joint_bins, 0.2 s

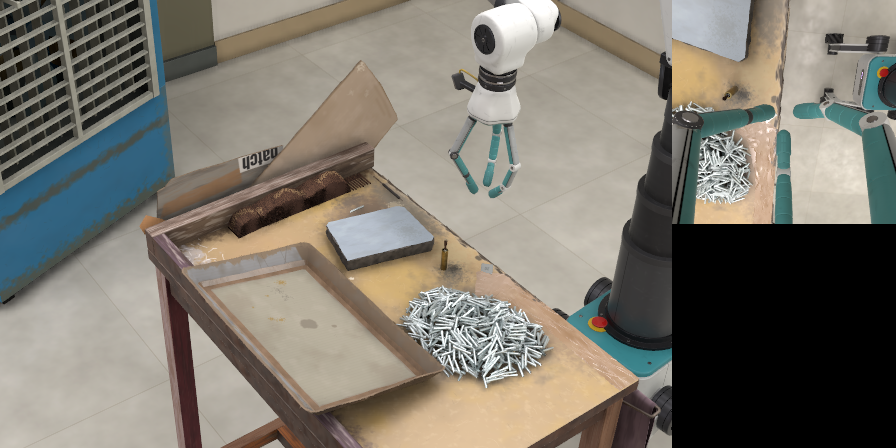R joints 101 37 -107 122 91 -76 -66, 486 -77 138, 0 0 -100, -87 49 0, 22, tips 0 -17 200, 15 9 200, -15 9 200. Torso joints 378. Camera 1634 911 1225, -50 -61 -62, -77 64 1

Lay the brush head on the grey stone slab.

123 120 124 105 127 133 114 32 128 128 128 128 128 128 128 128 128 128
